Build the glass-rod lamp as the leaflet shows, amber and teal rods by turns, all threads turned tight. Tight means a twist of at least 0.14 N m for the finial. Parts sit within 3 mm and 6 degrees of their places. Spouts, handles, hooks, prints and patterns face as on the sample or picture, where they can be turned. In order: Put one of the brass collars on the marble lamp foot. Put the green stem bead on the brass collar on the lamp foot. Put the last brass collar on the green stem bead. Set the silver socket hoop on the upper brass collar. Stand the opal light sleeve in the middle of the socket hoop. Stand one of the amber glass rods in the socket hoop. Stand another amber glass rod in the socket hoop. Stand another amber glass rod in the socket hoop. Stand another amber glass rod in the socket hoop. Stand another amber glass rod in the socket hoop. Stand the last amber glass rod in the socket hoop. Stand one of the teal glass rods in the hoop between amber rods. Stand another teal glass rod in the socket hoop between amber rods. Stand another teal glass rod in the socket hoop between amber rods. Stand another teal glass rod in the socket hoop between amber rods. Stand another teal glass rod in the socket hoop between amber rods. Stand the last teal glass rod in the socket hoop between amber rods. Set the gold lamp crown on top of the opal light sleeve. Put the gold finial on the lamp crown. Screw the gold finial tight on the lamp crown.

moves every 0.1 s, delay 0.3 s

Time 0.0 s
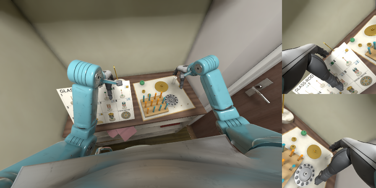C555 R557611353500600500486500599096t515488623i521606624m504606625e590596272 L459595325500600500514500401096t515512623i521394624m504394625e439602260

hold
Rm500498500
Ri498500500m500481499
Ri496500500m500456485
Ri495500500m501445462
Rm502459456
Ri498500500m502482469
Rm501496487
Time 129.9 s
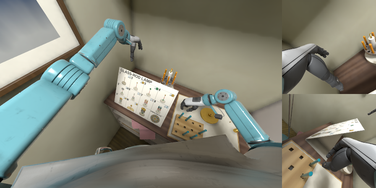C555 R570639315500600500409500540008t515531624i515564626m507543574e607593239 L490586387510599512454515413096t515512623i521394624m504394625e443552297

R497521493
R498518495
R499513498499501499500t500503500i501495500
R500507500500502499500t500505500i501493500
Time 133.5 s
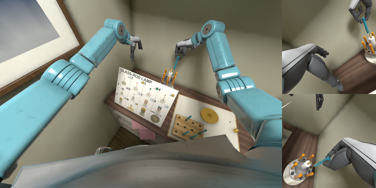C555 R557593391498600500447499585000t515535624i516556626m507545562e579565306 L490586387509599512454515413096t515512623i521394624m504394625e443552297

R494541493
R497543486
R499534487501500500500
R500522491
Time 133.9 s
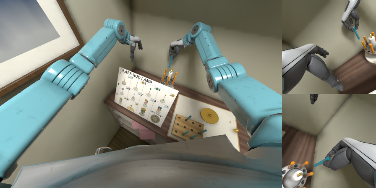C555 R553603398499600501447498585000t515535624i516556626m507545562e574566307 L490586387510599512454515413096t515512623i521394624m504394625e443552297

R500511496
hold
hold
hold
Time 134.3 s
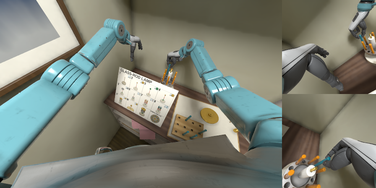C555 R552616393499600502447498585000t515535624i516556626m507545562e575574303 L490586387510599512454515413096t515512623i521394624m504394625e443552297

R500502500
R500504500
R500505500
R501506500
R501506500
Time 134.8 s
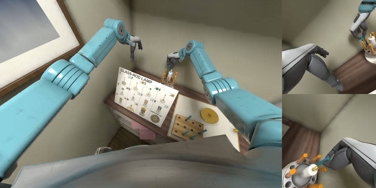C555 R552617394499600502447498585000t515535624i516556626m507545562e575574303 L490586387510599512454515413096t515512623i521394624m504394625e443552297

R500506500
R499505500
R500506500
R500506500
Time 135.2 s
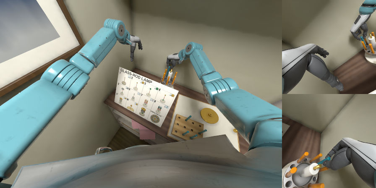C555 R552619394499600502447498585000t515535624i516556626m507545562e575574303 L490586387510599512454515413096t515512623i521394624m504394625e443552297

R500506500
R500505500
R500505500
R500505500t502511496i502489496
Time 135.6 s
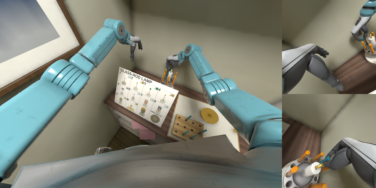C555 R552622394499600502447498585000t515535624i516556626m507545562e574575303 L490586387510599512454515413096t515512623i521394624m504394625e443552297

R500503500500502501500t501503499i501497499
R500501500500503501500t500499500i500501500
Rt500499500i500501500
Rt500498500i499502500
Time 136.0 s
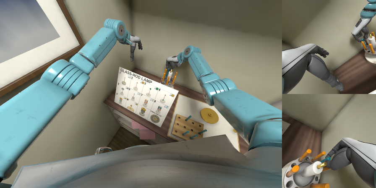C555 R552624394499600502447498585001t515535624i516557626m507545562e574575302 L490586387510599512454515413096t515512623i521394624m504394625e443552297

Rt500498500i499502500
Rt500497500i499503500
Rt500498500i499503500m500500502
R500498500t501500500i500502500
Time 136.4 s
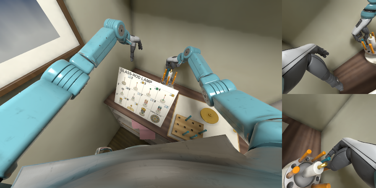C555 R552624394498600502449497586004t515533624i516559626m507545562e574575302 L490586387510599512454515413096t515512623i521394624m504394625e443552297

R500490500m500500505
R501483499m500499508
R505481494
R510483487t500499500i500501499m499501504
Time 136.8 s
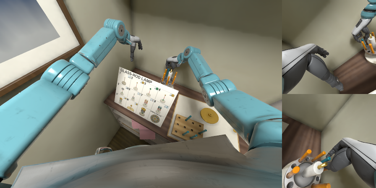C555 R552623393498600502449497586008t515531624i515562626m507545564e574575302 L490586387510599512454515413096t515512623i521394624m504394625e443552297

R520486474m499500502
R527490464m500500502
R530494457499500500500m500499502
R530497455
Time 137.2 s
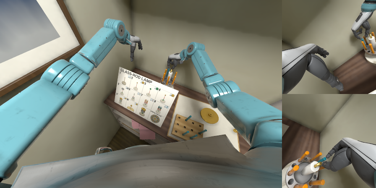C555 R555615389498600502449497586007t515531624i516562625m506544572e582579297 L490586387510599512454515413096t515512623i521394624m504394625e443552297

R528500454
R526504453
R523507451
R520510451
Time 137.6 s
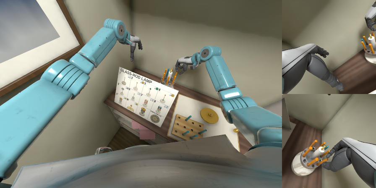C555 R568613371498600502449497586008t515531624i516563625m506544574e598585281 L490586387510599512454515413096t515512623i521394624m504394625e443552297

R517513450499502500500
R514516450499503500500e514505447
R511518451499505500500e506507446
R509521451499507500500
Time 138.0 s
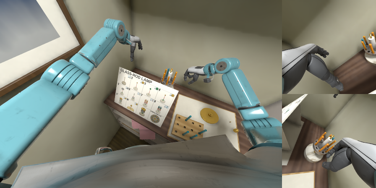C555 R577616350498600502450497586008t515531624i516563625m506544574e609587259 L490586387510599512454515413096t515512623i521394624m504394625e443552297

R506523452499509499500
R505525453499512499500
R504527455499514499500
R503527459498514499500
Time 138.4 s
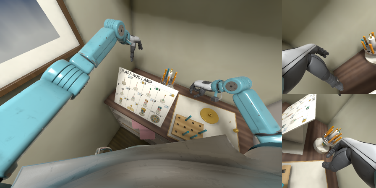C555 R582625329499600502458498591008t515531624i516563625m506544574e610590235 L490586387510599512454515413096t515512623i521394624m504394625e443552297

R500523472498511500500
R499517485499507500500
R499510494
hold
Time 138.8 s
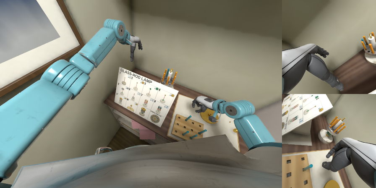C555 R583636310500600500476500597008t515531624i516563625m506544574e601593216 L490586387510599512454515413096t515512623i521394624m504394625e443552297

hold
R500501500
R497506500
R494511499
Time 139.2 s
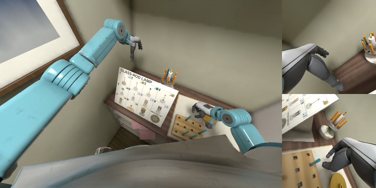C555 R583639308500600500480500598008t515531624i516563625m506544574e599593213 L490586387510599512454515413096t515512623i521394624m504394625e443552297

R493517499
R493521499
R495519499e489507498
R498514499t500502500i500499500
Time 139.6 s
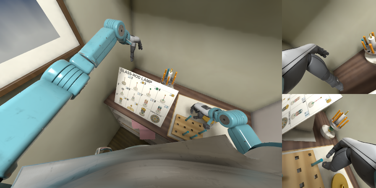C555 R581644307500600500480500598008t515531624i516563625m506544574e597595213 L490586387510599512454515413096t515512623i521394624m504394625e443552297

R499507500500501500500t500505500i500497500
R500502500500503500500
R500500500500504500500t500504500i500497500
R500500500500503500500t500504500i500497500
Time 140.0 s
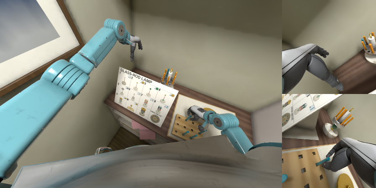C555 R580650307500600500481500598006t515532624i516562625m506544574e594597213 L490586387510599512454515413096t515512623i521394624m504394625e443552297

Rt500500499i500501500
Rt501505498i501495498m500500499
R500500500t501511496i502489496m500500497
Rt501515495i502486495
